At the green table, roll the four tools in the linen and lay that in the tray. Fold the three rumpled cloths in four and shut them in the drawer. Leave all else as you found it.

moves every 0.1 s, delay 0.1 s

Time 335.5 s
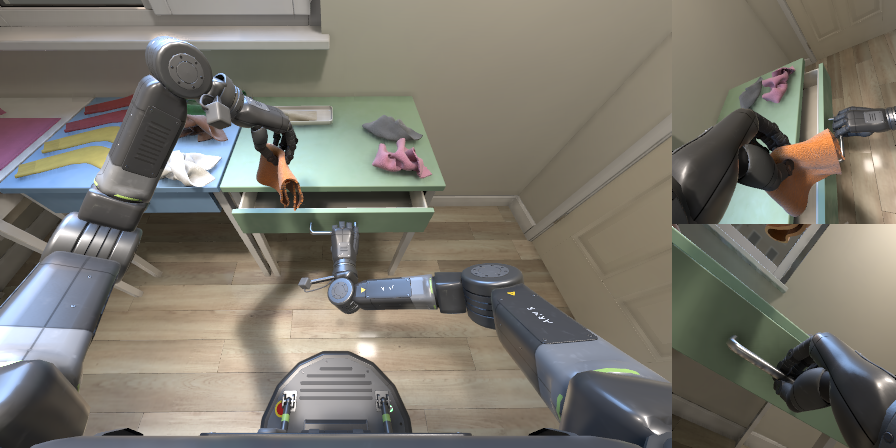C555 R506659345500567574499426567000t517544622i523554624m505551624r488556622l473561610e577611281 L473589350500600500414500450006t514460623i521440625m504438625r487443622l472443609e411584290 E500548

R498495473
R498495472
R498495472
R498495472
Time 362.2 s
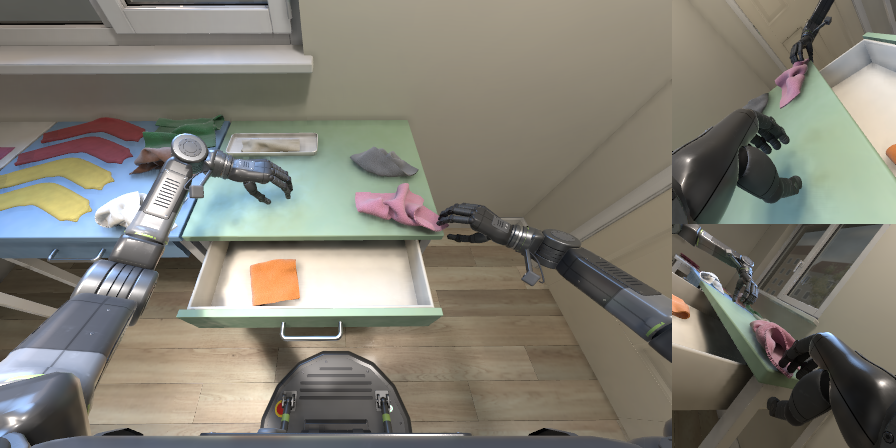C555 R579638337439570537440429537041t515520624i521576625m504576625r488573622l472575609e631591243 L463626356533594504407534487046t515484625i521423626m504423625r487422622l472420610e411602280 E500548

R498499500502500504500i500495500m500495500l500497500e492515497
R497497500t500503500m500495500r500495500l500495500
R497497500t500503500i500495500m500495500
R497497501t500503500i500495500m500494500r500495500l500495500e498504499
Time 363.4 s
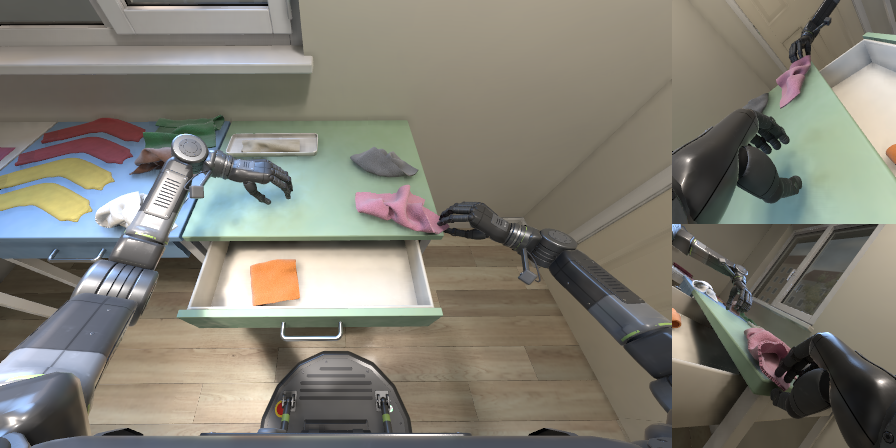C555 R577634339437567539443426535012t515533624i521559626m504559626r488557622l472559609e627598241 L463626356533594504407534487046t515484625i521423626m504423625r487422622l472420610e411602280 E500548

R498494500t500504500m500494500r500495500l500494500e498503499
R498495500501500500500t500504500i500496500m500495500r500495500l500494500e498503499
Rt500504500i500496500m500495500r500495500l500494500e498502500
Rt500505500i500496500m500494500r500495500l500495500
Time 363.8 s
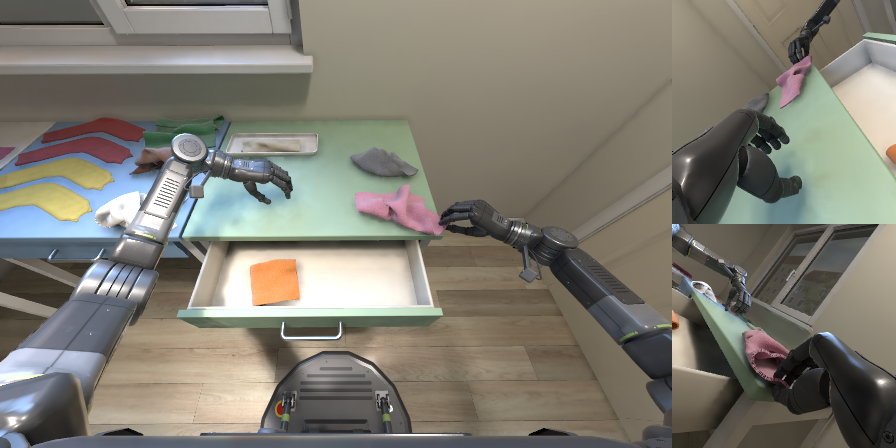C555 R577633339437567539443426535002t515536625i521554625m504553626r488551622l472552610e626599241 L463626356533594504407534487046t515484625i521423626m504423625r487422622l472420610e411602280 E500548

Rt500506500i500495500m500494500r500496500
Rt500507499i499494499
Rt500506499i499495499
Rt501513496i499493497m501494497
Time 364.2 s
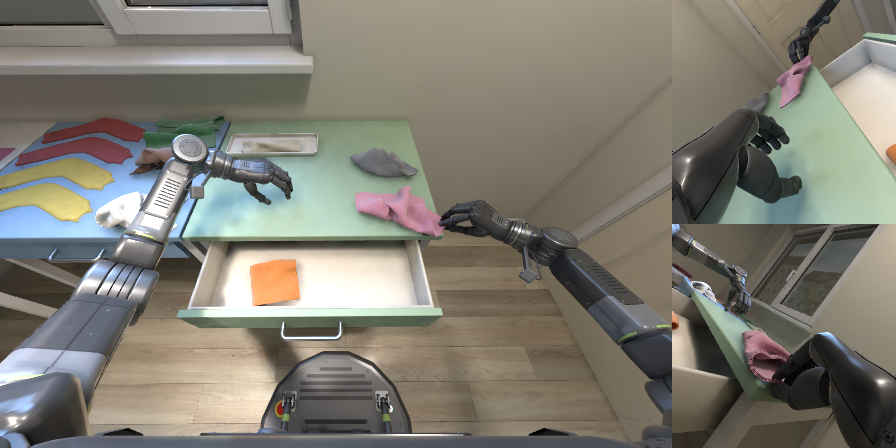C555 R577633339437567539443426535000t514536626i521552626m503550627r488547622l472549609e626599241 L463626356533594504407534487046t515484625i521423626m504423625r487422622l472420610e411602280 E500548

Rt501514496
hold
hold
R500493499499501498500 L499498499499499500500
R500487500497501495500e507491497 L498496499498497499500
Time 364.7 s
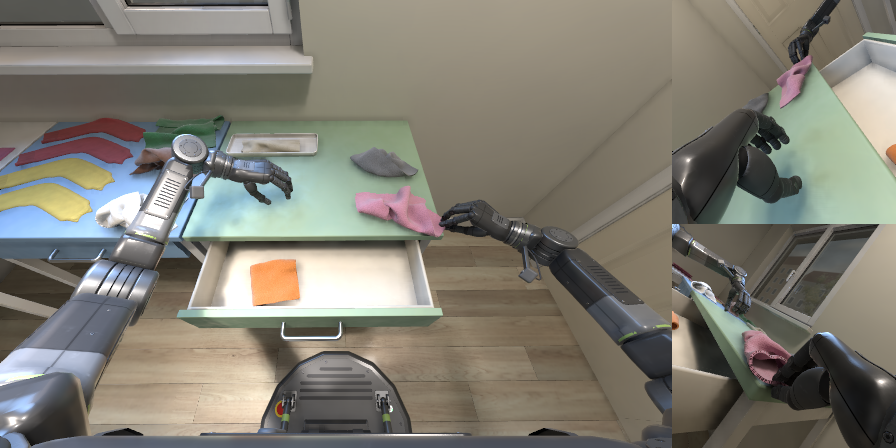C555 R577633339437567539443426535000t515535626i521550626m504550627r488547622l472549609e627599241 L463626356533594504407534487046t515484625i521423626m504423625r487422622l472420610e411602280 E500548

R498481501496502493500e509487497 L496495498496495498500
R495479503495503492500t501516495i499494498e510485499 L496494498495493498500l500501500
R493477504494504491500t501517495e511479503 L496494498495493498500
R492479505493504490500e512475507 L496494498495493498500
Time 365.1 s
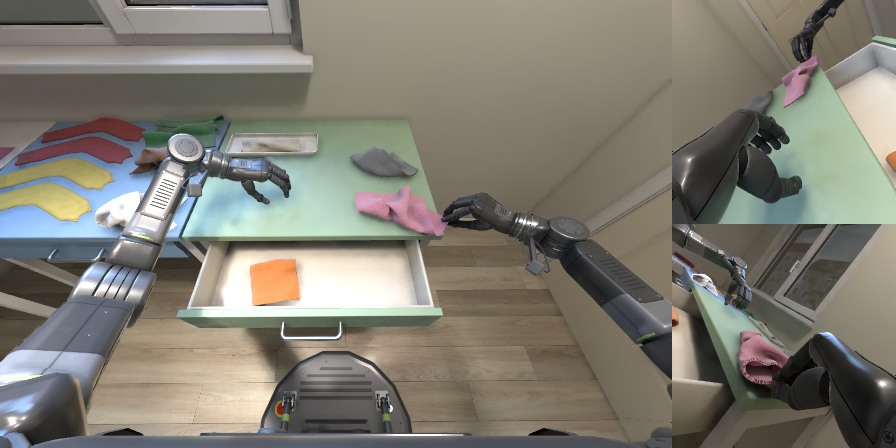C555 R576626340445575536437434542000t514536626i521551626m504549627r488547622l472549609e631592240 L462624356535594501409535478046t515484625i521423626m504423625r487422622l472420610e409603279 E500548

R491479505493503491500t502518494i499493497m501494497e511473510 L496494498495493498500t500499500
R490480505494504491500 L495495498495493498500i500501500
R489479506494505491500 L495494499496493497500
R487479506494506492500t502519494i500493497 L496493498496493497500
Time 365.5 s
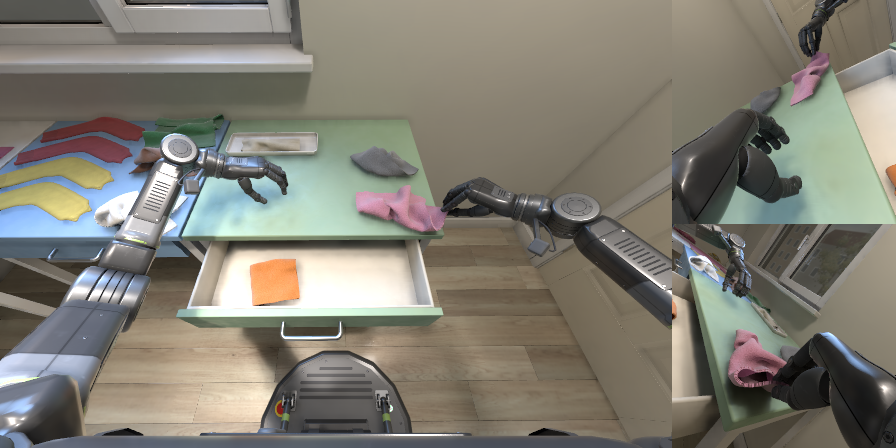C555 R573618342458585532432447551000t514535626i521550625m504549626r488547622l472549609e635581244 L460622355538593498412535467045t515483625i521423626m504423625r487422622l472421610e407603277 E500548

R485479506494507493500t502520494 L496494498495493497500
R484479506494508494500 L496494498495493497500m500501500r500501500
R484479507495508494500t502521493i499493497m500494497 L496494498496493497500
R483479507495509495500i499492497 L496494498496493497500
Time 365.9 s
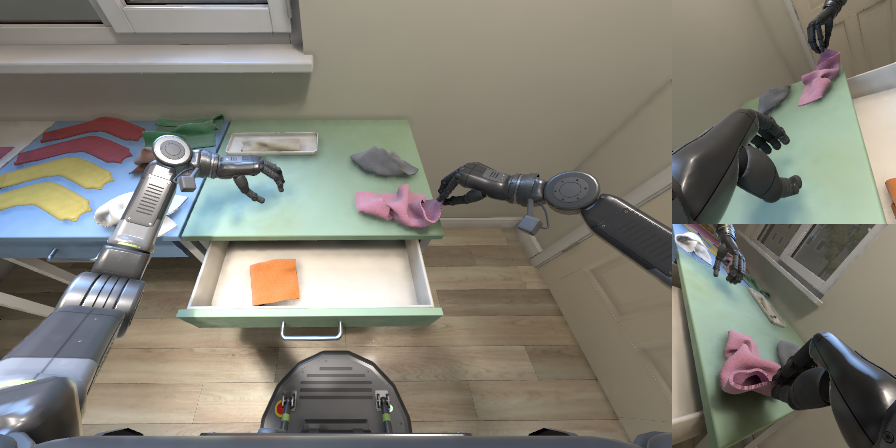C555 R568611345469591528433459561000t515535626i521549625m504549626r488547622l472549609e635575250 L459620354542591496418536456045t515483625i521424626m504423625r487423622l472421610e406604274 E500548

R482479507495510495500t502522493 L496494498496493497500
R482479507495510496500 L497494498495494497500t500499500
R483479507495509496500t502523493m501493497 L497494498495494497500
R484480507495509496500i498491497 L498494498495493497500
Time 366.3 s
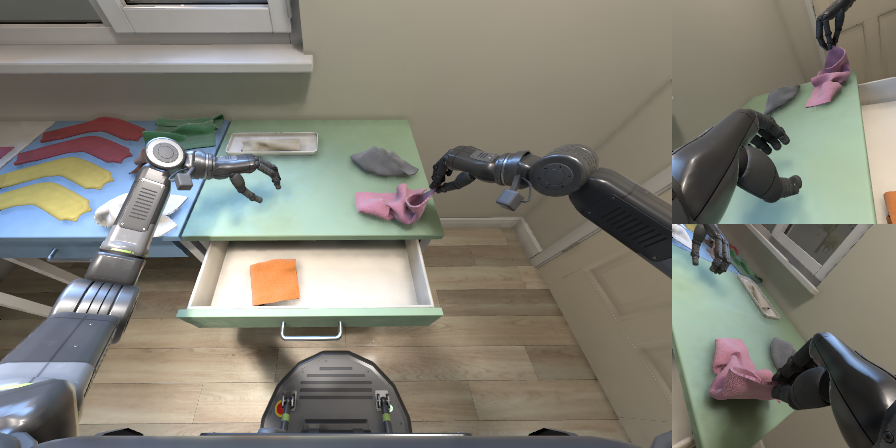C555 R562603348479595525439468572000t514535626i522549625m504549626r488547622l472549609e633574258 L458618354546589495424536447044t515483625i521424626m504424625r487423622l472421610e404605273 E500548

R483480507495510496500t502523492 L498495498495493497500
R482480506495510497500t502524492i498490496 L498495498495494498500i500501500l500501500
R482479506496509498500i499489496 L498494499494494498500
R482480505496508499500 L499494499494493498500
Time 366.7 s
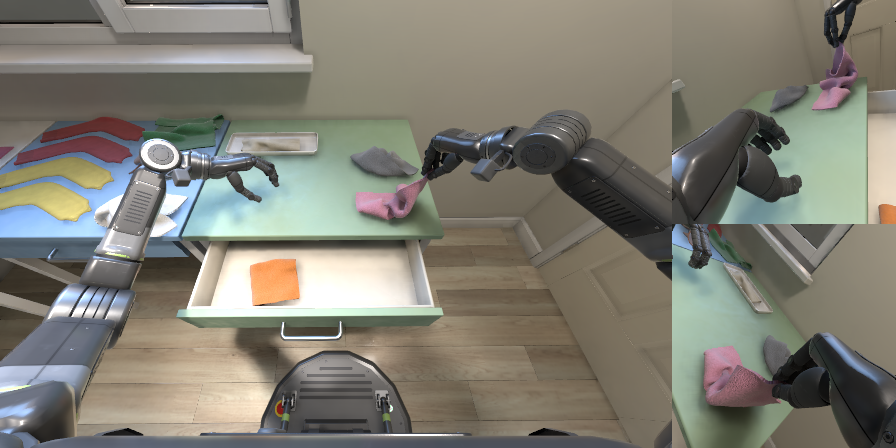C555 R555595351487597520448476582000t514537626i520551626m504549627r488547622l472549609e627574269 L458616353550587493430535437044t515483625i521424626m504424625r487423622l472421610e403605271 E500548

R483481505497508500500t503524491i499488495e486494522 L499494498495493497500
R483481504497508501500m500492495 L499494498495494497500m500501500r500501500
R482480504498508502500i499488495 L499494498495494497500
R482481504498507503500t504525491 L499495498494493497500
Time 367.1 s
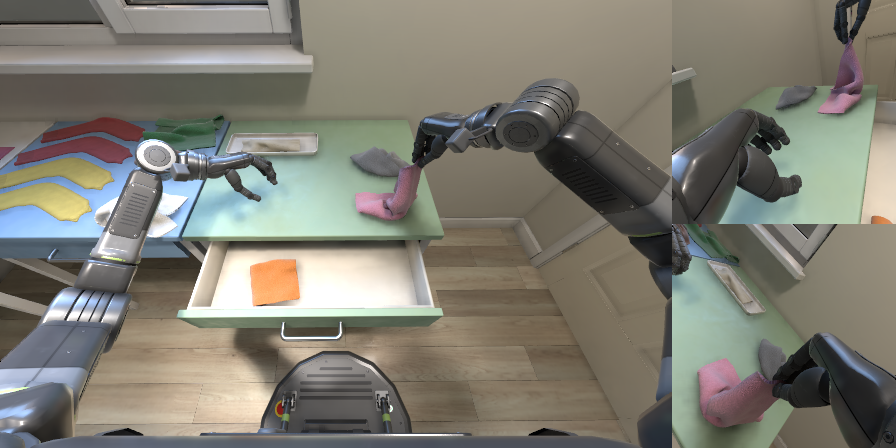C555 R548588353488598517457479588000t513537626i520552626m503550627r488547622l472549609e621572277 L457614353554584491438532429043t515483625i521424626m504424625r487424622l472422610e402605269 E500548

R482481504499507503500i499487495 L499495498494493497500
R482481504499507503500 L499495499495493497500t500499500l500501500
R482481503499507503500t504525490 L499494498495493496500
R483481503499507504500t504526490i499486495 L499494498495493496500
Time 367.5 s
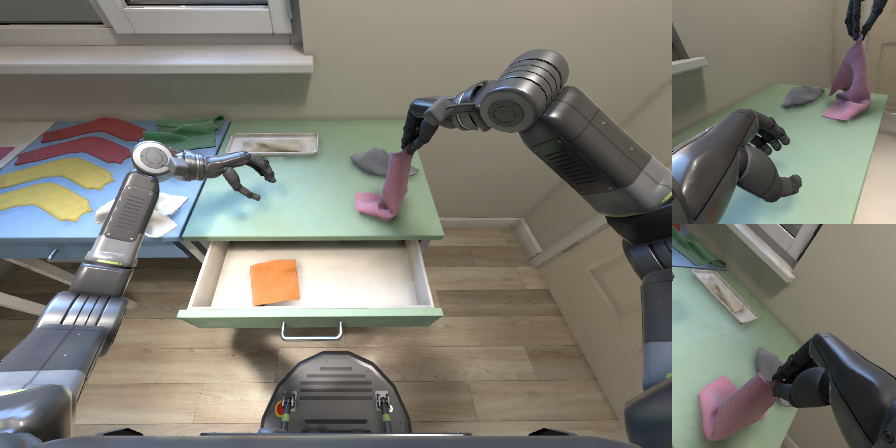C555 R541581355486598516467480592000t513538626i521551626m502550627r488547622l472549609e615570284 L457612353558581490447529420042t515482625i521424626m504425625r487424622l472422610e401606267 E500548

R483481503499507504500m502491496 L499495498495494496500
R483482503499507503500 L499495498496494496500i500501500
R482481503500507503500 L499495498496493496500
R482481503500507503500 L499495498495493496500
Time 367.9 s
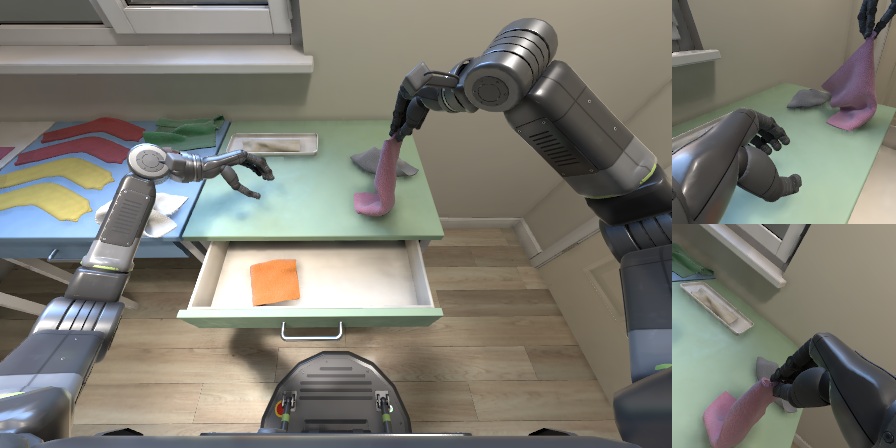C555 R534574357483597517478480595000t513538626i524549625m503550627r488547622l472549609e608567291 L457611352564576490456526414042t515482625i521425626m504425625r487424622l472422610e400607265 E500548

R483480503501506504500 L499494498495493496500
R483481502501506504500 L499494498496493496500t500499500m500501500r500501500
R483480501501506504500 L500495497496493495500
R483480500501505503500 L500495497496493495500
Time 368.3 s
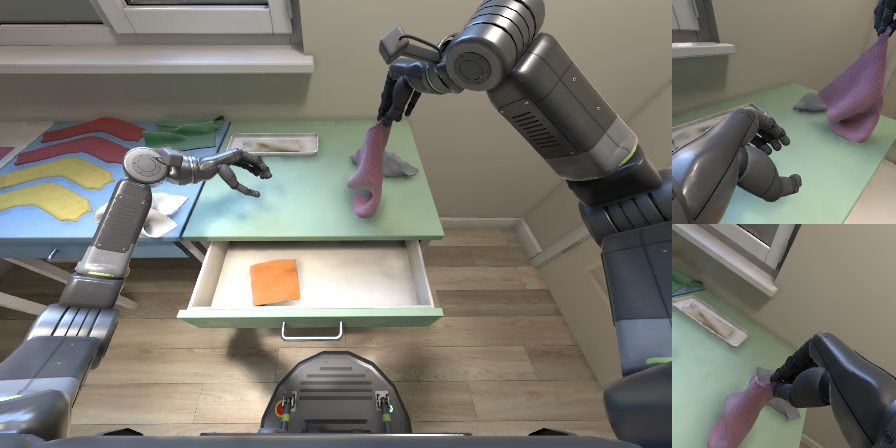C555 R526566358479596519487478597000t513538626i524548625m503550627r488547622l472549609e601564296 L457609352569572492466522409041t515481625i521425626m504425625r487424622l472422610e399607262 E500548

R484480501502505503500e485488510 L499495498496493495500
R484481500502505503500e486488509 L499494498496493495500l500501500
R486483500502504504500 L500495498497493495500
R488485500501503503500 L500495498498494496500
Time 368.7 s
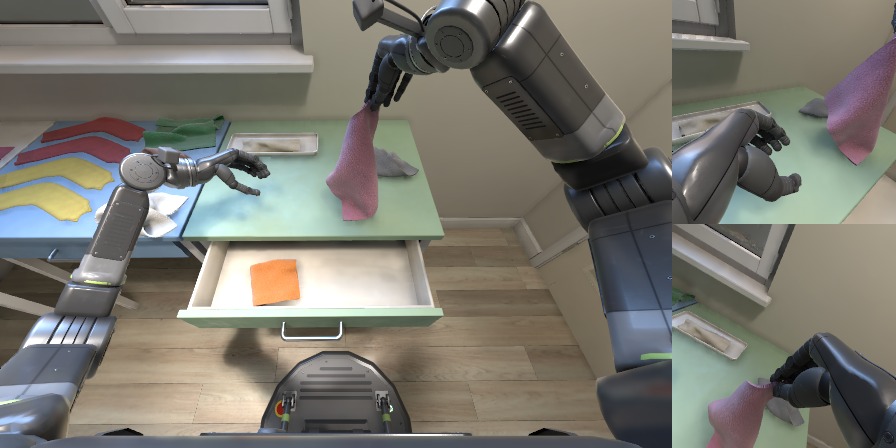C555 R519559359476594523495476597000t513538626i524548625m503550627r488547622l472549609e596559300 L457607351575566495477519405040t515481625i521425626m504425625r487425622l472423610e398609260 E500548

R492488500501503502500 L500497498498496497500
R493490499501502501500 L500497498499497498500
R497495499501501501500
hold
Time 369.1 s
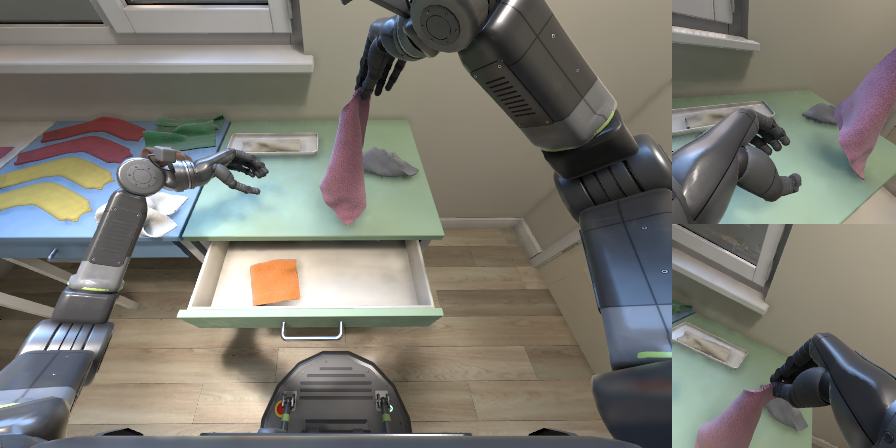C555 R516554359475594525499474597000t513538626i524548625m503550627r488547622l472549609e592557301 L457606351578563498484518403040t515481625i521425626m504425625r487425622l472423610e398609258 E500548

hold
hold
hold
hold
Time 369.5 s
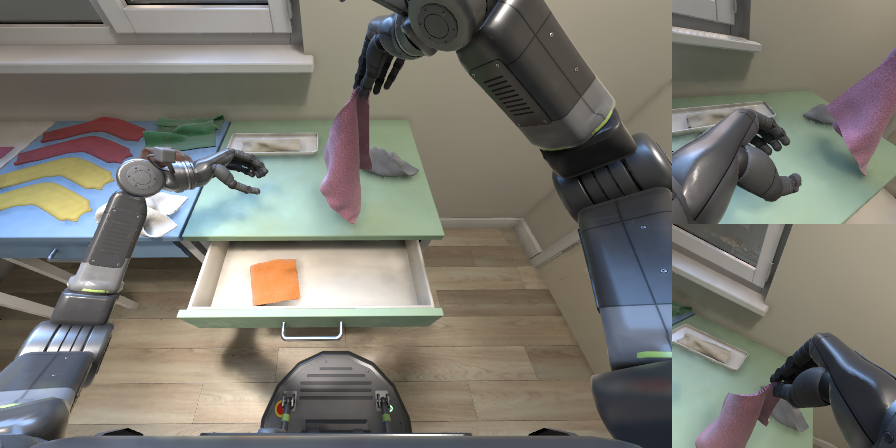C555 R516555359474593525499474597000t513538626i524548625m503550627r488547622l472549609e593558301 L456606351578563499484518403040t515481625i521425626m504425625r487425622l472423610e398609258 E500548

hold
R502498499 L502499499
R503498499
hold
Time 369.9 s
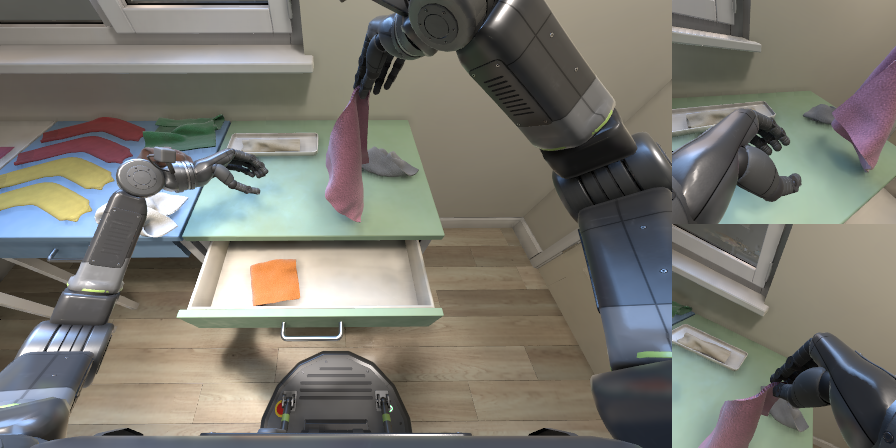C555 R516554359474593525499474597000t513538626i524548625m503550627r488547622l472549609e593558301 L457606351578563499484518403040t515481625i521425626m504425625r487425622l472423610e398609258 E500548

R501499498
hold
hold
hold
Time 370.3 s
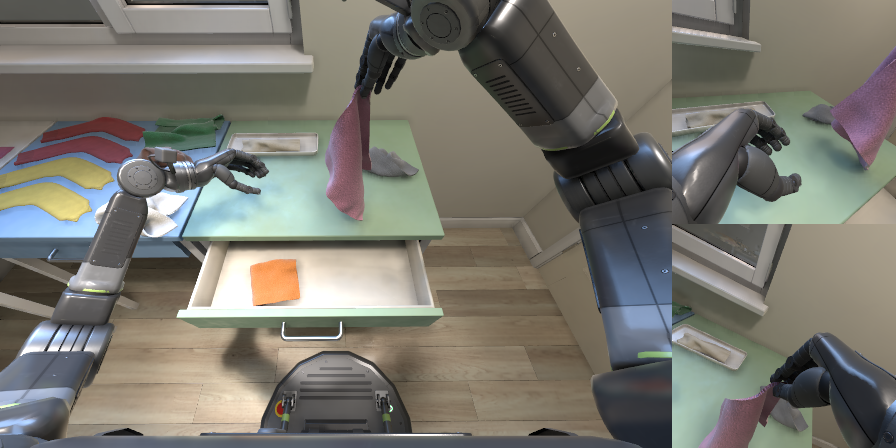C555 R516554359474593525499474597000t513538626i524548625m503550627r488547622l472549609e593558301 L457606351578563499484518403040t515481625i521425626m504425625r487425622l472423610e398609258 E500548

hold
hold
hold
hold
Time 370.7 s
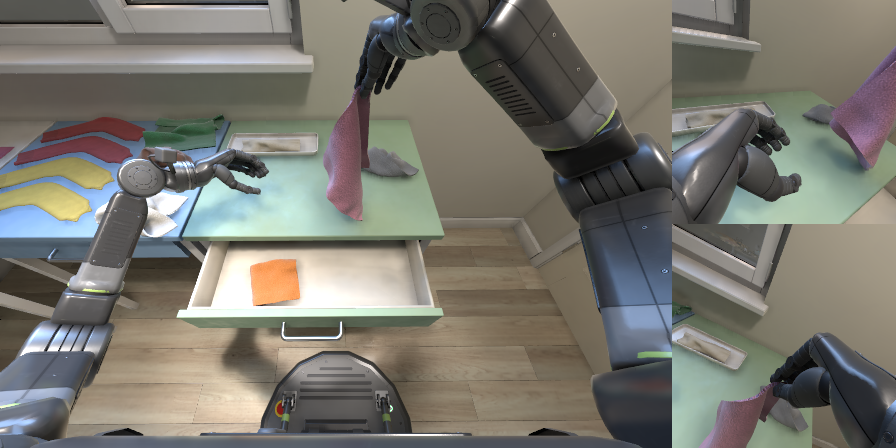C555 R516554359474593525499474597000t513538626i524548625m503550627r488547622l472549609e593558301 L457606351578563499484518403040t515481625i521425626m504425625r487425622l472423610e398609258 E500548

hold
hold
hold
hold
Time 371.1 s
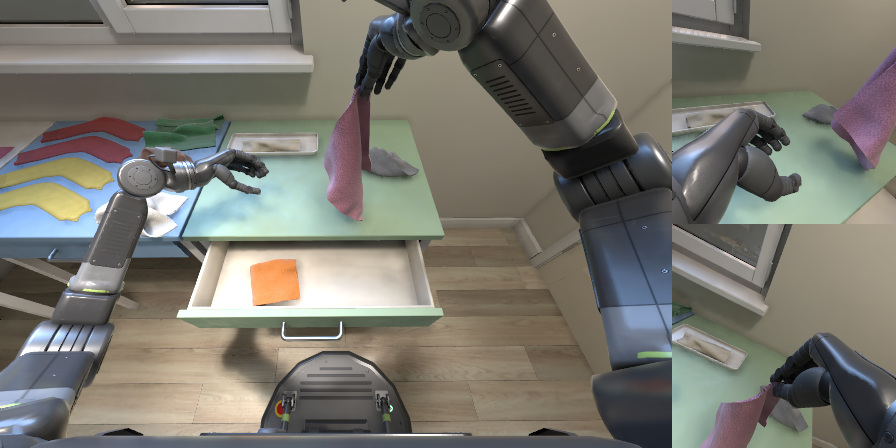C555 R516554359474593525499474597000t513538626i524548625m503550627r488547622l472549609e593558301 L457606351578563499484518403040t515481625i521425626m504425625r487425622l472423610e398609258 E500548

hold
hold
hold
hold
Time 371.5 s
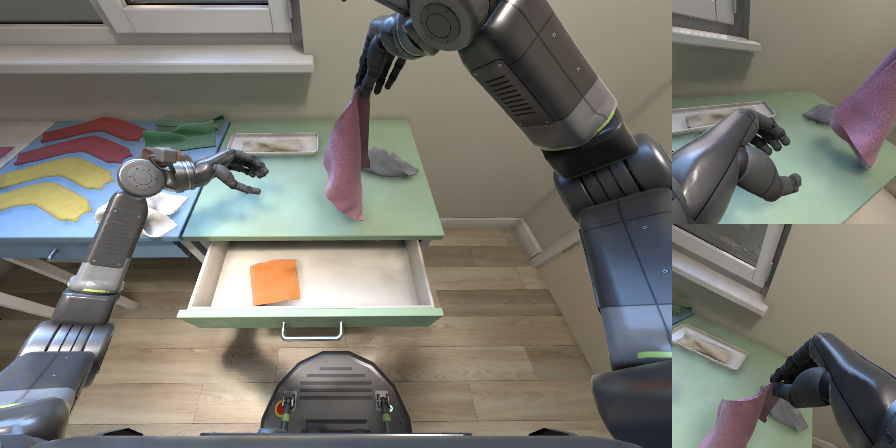C555 R516554359474593525499474597000t513538626i524548625m503550627r488547622l472549609e593558301 L457606351577563499484518403040t515481625i521425626m504425625r487425622l472423610e398609258 E500548

hold
hold
hold
hold
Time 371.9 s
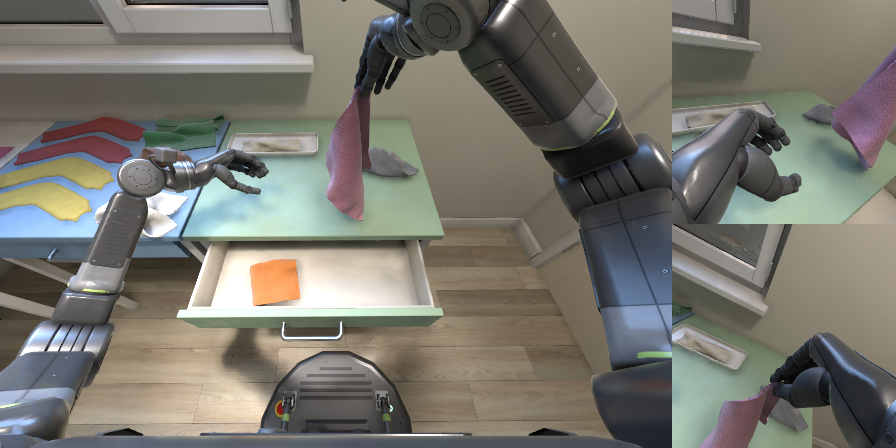C555 R516554359474593525499474597000t513538626i524548625m503550627r488547622l472549609e593558301 L457606351577563499484518403040t515481625i521425626m504425625r487425622l472423610e398609258 E500548

hold
hold
hold
hold
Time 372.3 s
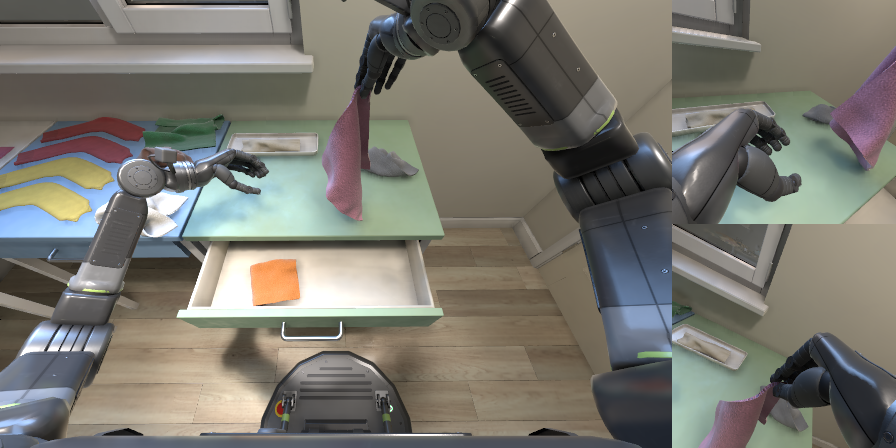C555 R516554359474593525499474597000t513538626i524548625m503550627r488547622l472549609e593558301 L457606351577563499484518403040t515481625i521425626m504425625r487425622l472423610e398609258 E500548

hold
hold
hold
hold
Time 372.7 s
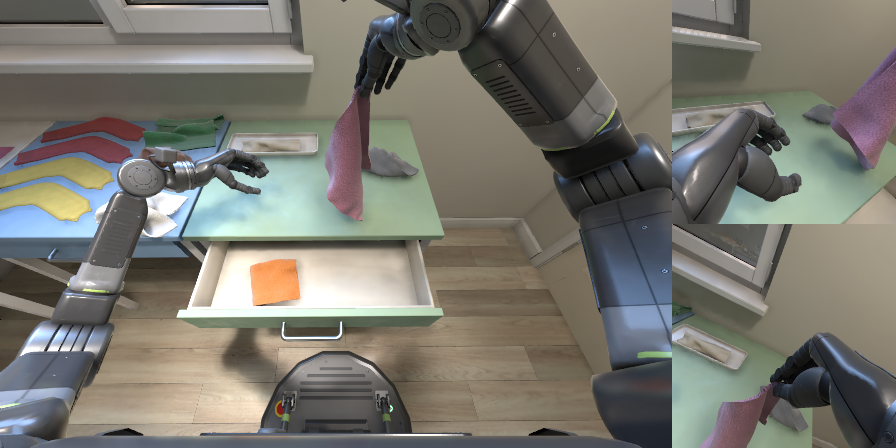C555 R516554359474593525499474597000t513538626i524548625m503550627r488547622l472549609e593558301 L457606351577563499484518403040t515481625i521425626m504425625r487425622l472423610e398609258 E500548

hold
hold
hold
hold
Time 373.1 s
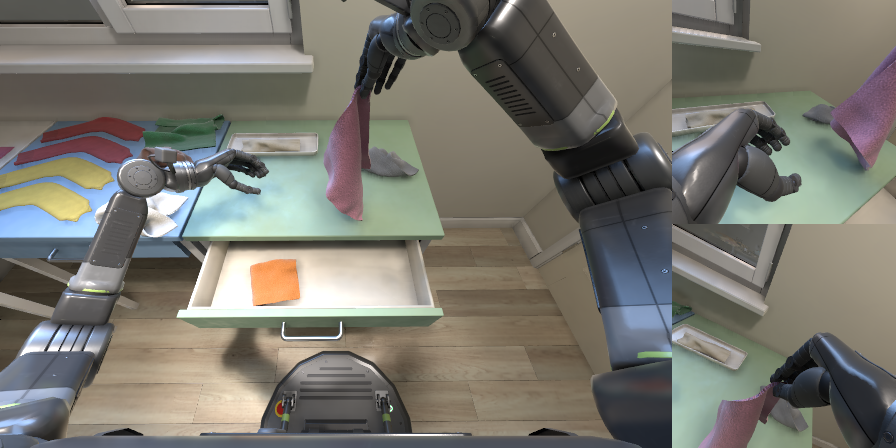C555 R516554359474593525499474597000t513538626i524548625m503550627r488547622l472549609e593558301 L457606351577563499484518403040t515481625i521425626m504425625r487425622l472423610e398609258 E500548

hold
R501498500500498500500 L503497500499500499500
R501498501500495500500 L505496500498501497500
R502498501500491500500 L507495500497502496500
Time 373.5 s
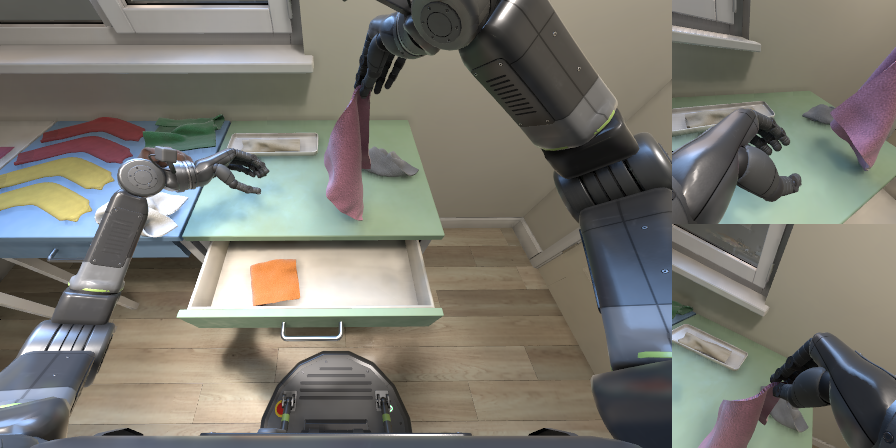C555 R516554359474593524496474597000t513538626i524548625m503550627r488547622l472549609e593558301 L458605351579562497483517403040t515481625i521425626m504425625r487425622l472423610e398609259 E500548

R502498502500489500500 L508495501497502495500
R502497502500488501500 L509494501497502494500
R501496502500488501500 L509494501497502494500
R501497502500489501500 L509494501497501494500
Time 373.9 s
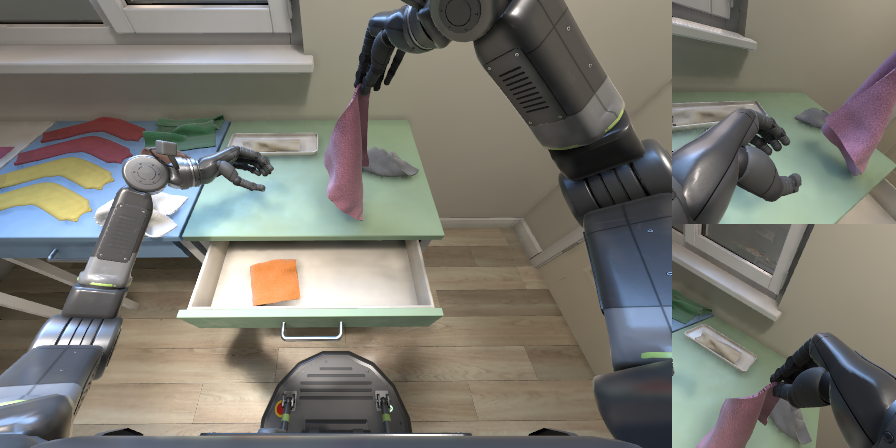C555 R516554360470593519481474595000t513538626i524548625m503550627r488547622l472549609e595559300 L461603352583555492482514403040t515481625i521425626m504425625r487425622l472423610e401610261 E500548

R501497502500489500500 L509494501497501494500m500499500l500499500
R501497502500488500500 L509494501497502494500
R501497502500488500500 L508494501497502495500
R501497502500488501500 L508494501496501495500
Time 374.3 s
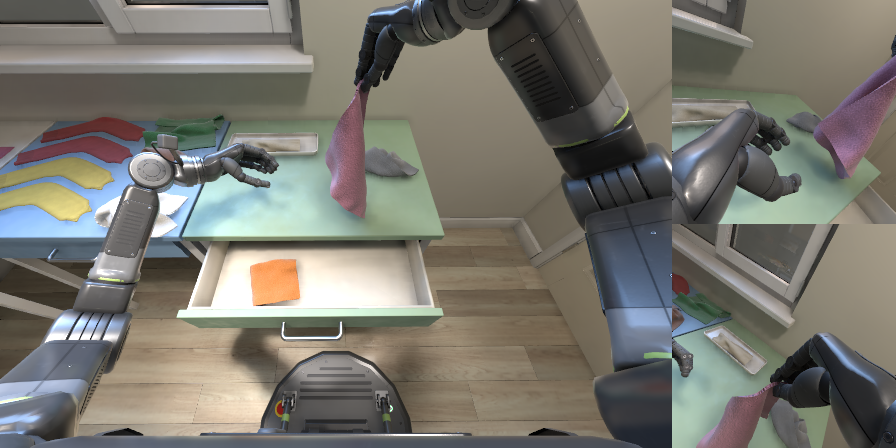C555 R516553361467594514466475590000t513538626i524548625m503550627r488547622l472549609e596560299 L464601353587548488481511403041t515481625i521425626m504425625r487425622l472422610e403611263 E500548

R501496502500488501500 L509494500496501494500t500501500i500499500r500499500
R501497502501488500500 L509494501497501494500
R501497502501489500500 L508494501497502494500
R501497502500489500500 L508494501497502494500
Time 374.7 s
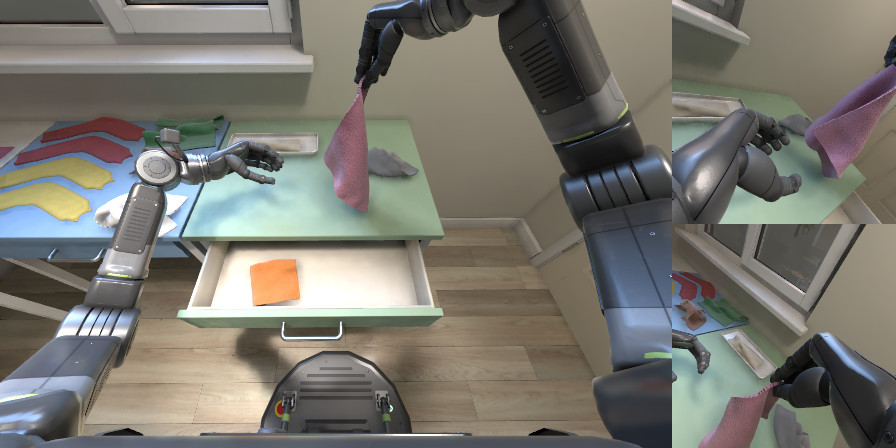C555 R516552363465593509452474584000t513538626i524548625m503550627r488547622l472549609e595561300 L468599353590540485480508402042t515482625i521424626m504425625r487424622l472422610e406611265 E500548

R501497502500488500500 L509494501496501494500
R500497502500488500500 L509495501496501495500
R500497502500488500500 L509494500497501495500
R500497502500489500500 L509494500497501494500
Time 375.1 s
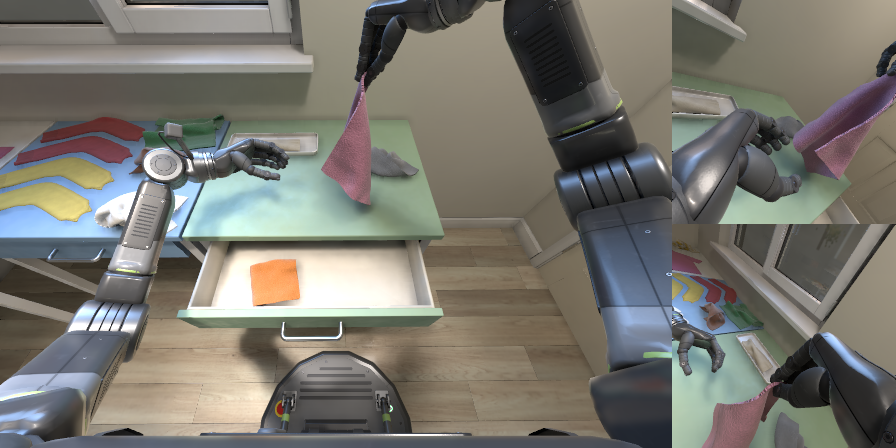C555 R516551364464593502438474574000t513538626i524548625m503550627r488547622l472549609e593560301 L471597354593532481478504402042t515482625i521424626m504425625r487424622l472422610e409612267 E500548

R501497502500489500500 L508494501497501494500t500501500m500499500l500499500
R501496502500488500500 L508494501496501494500
R501496502500488501500 L508494501496501495500
R500497502500490501500 L508495500497501495500
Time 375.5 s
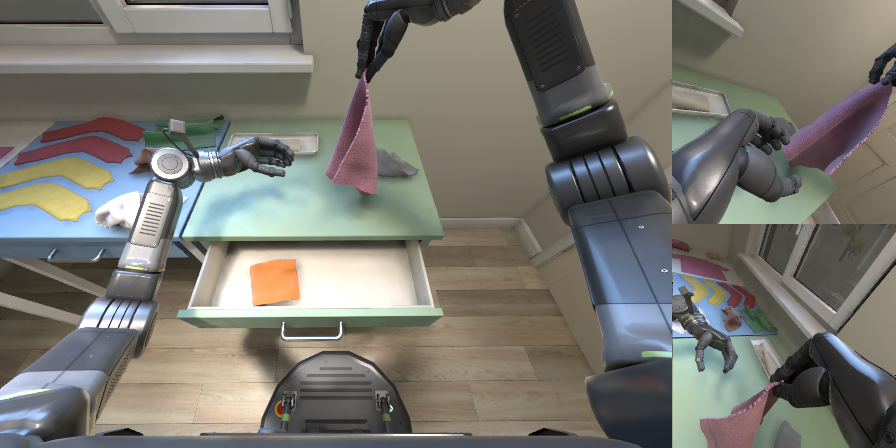C555 R516550365464593497427474563000t513538626i524548625m503550627r488547622l472549609e589559302 L474594354595523478477501403043t515482625i521424626m504424625r487424622l472422610e411613269 E500548

R500498501500492500500 L507495500498501496500
R500498500500493500500 L505496500498500497500
R501498500500495500500 L504497500498500498500
hold
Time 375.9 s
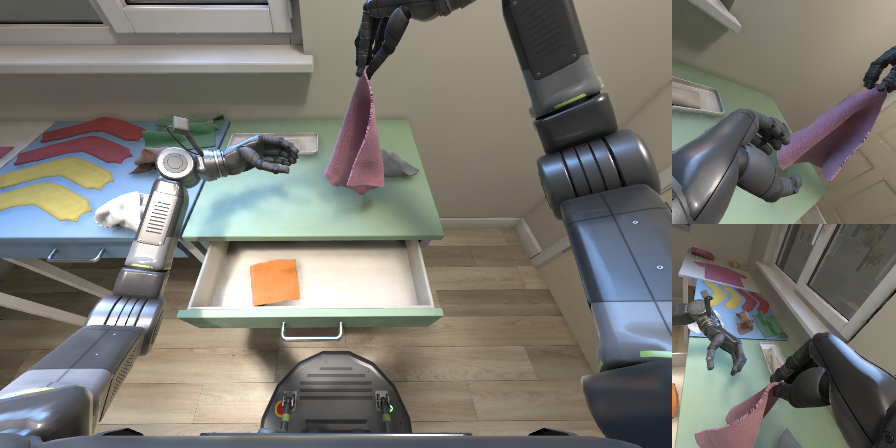C555 R516550365464593493421474556000t513538626i524548625m503550627r488547622l472549609e586557303 L477593355596518477477499403043t515483625i521424626m504424625r487424622l472422610e413613269 E500548

L501499499500500499500
hold
hold
hold
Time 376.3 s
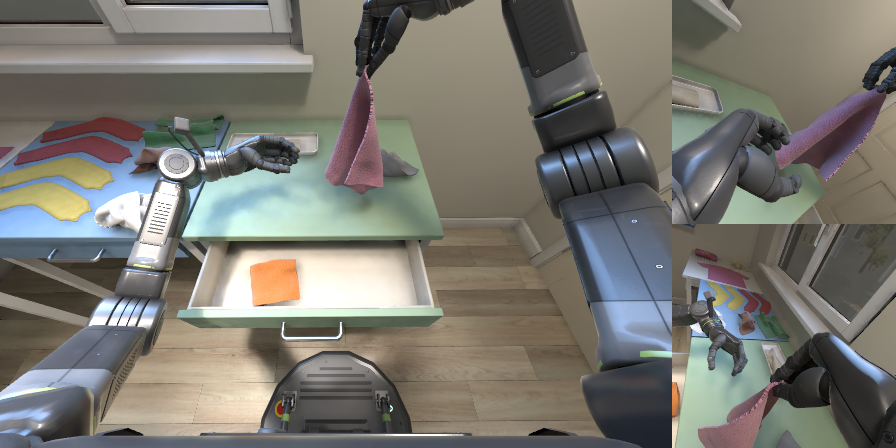C555 R516550365465593493421474555000t513538626i524548625m503550627r488547622l472549609e586557304 L477593355596517477477499403043t515483625i521424626m504424625r487424622l472422610e413613269 E500548

hold
hold
hold
hold
